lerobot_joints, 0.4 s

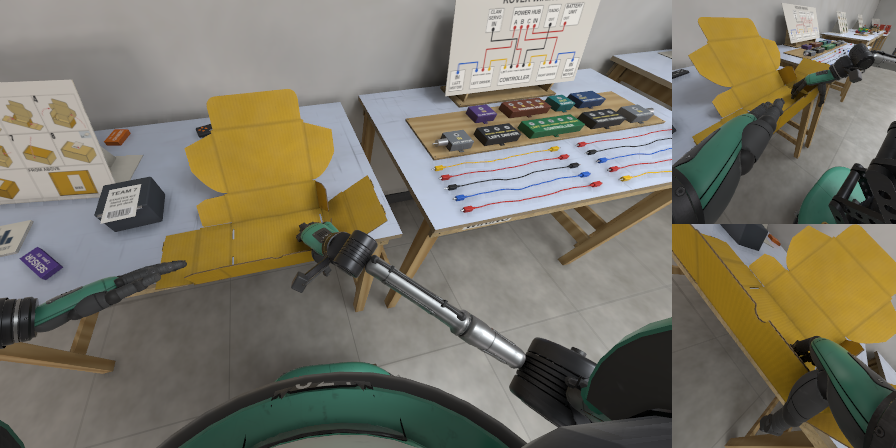R joints 14 22 -48 110 5 -58 24, 411 19 788, 12 6 -99, 84 52 13, 96, tips 16 -8 123, 21 106 124, 4 108 125, -12 107 122, -28 104 102. L joints -27 21 40 120 89 -93 -24, 251 299 889, -24 -59 -77, -90 43 -5, 28, tips 55 -104 74, 27 -144 97, 4 -150 107, -18 -144 98, -40 -123 85. Torso joints 292. Base. Head -5 50. Camera 105 -7 1338, 58 -5 -81, -9 -100 1
{"right_j1.pos": 14.3, "right_j2.pos": 22.3, "right_j3.pos": -48.3, "right_j4.pos": 110.0, "right_j5.pos": 5.2, "right_j6.pos": -57.7, "right_j7.pos": 24.2, "right_grip.pos": 100, "right_thumb_x.pos": 16.0, "right_thumb_y.pos": -7.9, "right_thumb_z.pos": 122.8, "right_index_x.pos": 20.8, "right_index_y.pos": 105.9, "right_index_z.pos": 123.9, "right_middle_x.pos": 4.1, "right_middle_y.pos": 107.5, "right_middle_z.pos": 124.6, "right_ring_x.pos": -12.4, "right_ring_y.pos": 106.6, "right_ring_z.pos": 121.9, "right_little_x.pos": -27.7, "right_little_y.pos": 104.0, "right_little_z.pos": 102.4, "left_j1.pos": -27.0, "left_j2.pos": 20.7, "left_j3.pos": 39.6, "left_j4.pos": 120.3, "left_j5.pos": 89.4, "left_j6.pos": -93.2, "left_j7.pos": -24.5, "left_grip.pos": 29, "left_thumb_x.pos": 55.0, "left_thumb_y.pos": -103.9, "left_thumb_z.pos": 74.2, "left_index_x.pos": 27.0, "left_index_y.pos": -143.6, "left_index_z.pos": 97.0, "left_middle_x.pos": 4.0, "left_middle_y.pos": -149.8, "left_middle_z.pos": 106.6, "left_ring_x.pos": -18.0, "left_ring_y.pos": -144.5, "left_ring_z.pos": 97.7, "left_little_x.pos": -39.6, "left_little_y.pos": -123.3, "left_little_z.pos": 85.0, "t1.pos": 292.2, "forward.pos": 0.0, "left.pos": 0.0, "turn_left.pos": 0.0, "pan.pos": -4.9, "tilt.pos": 49.9}

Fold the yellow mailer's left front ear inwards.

{"right_j1.pos": 15.7, "right_j2.pos": 21.4, "right_j3.pos": -48.7, "right_j4.pos": 107.4, "right_j5.pos": 7.3, "right_j6.pos": -59.3, "right_j7.pos": 23.2, "right_grip.pos": 100, "right_thumb_x.pos": 16.4, "right_thumb_y.pos": -7.9, "right_thumb_z.pos": 122.8, "right_index_x.pos": 20.8, "right_index_y.pos": 105.9, "right_index_z.pos": 124.0, "right_middle_x.pos": 4.9, "right_middle_y.pos": 104.6, "right_middle_z.pos": 127.7, "right_ring_x.pos": -12.4, "right_ring_y.pos": 106.6, "right_ring_z.pos": 122.0, "right_little_x.pos": -27.7, "right_little_y.pos": 104.2, "right_little_z.pos": 102.6, "left_j1.pos": -24.3, "left_j2.pos": 16.6, "left_j3.pos": 35.2, "left_j4.pos": 103.7, "left_j5.pos": 91.2, "left_j6.pos": -91.2, "left_j7.pos": -42.7, "left_grip.pos": 29, "left_thumb_x.pos": 55.1, "left_thumb_y.pos": -103.9, "left_thumb_z.pos": 74.1, "left_index_x.pos": 27.0, "left_index_y.pos": -143.6, "left_index_z.pos": 97.0, "left_middle_x.pos": 4.0, "left_middle_y.pos": -152.8, "left_middle_z.pos": 102.3, "left_ring_x.pos": -17.8, "left_ring_y.pos": -144.1, "left_ring_z.pos": 98.2, "left_little_x.pos": -39.7, "left_little_y.pos": -122.8, "left_little_z.pos": 85.7, "t1.pos": 291.7, "forward.pos": -0.1, "left.pos": 0.1, "turn_left.pos": 0.0, "pan.pos": -4.9, "tilt.pos": 49.9}
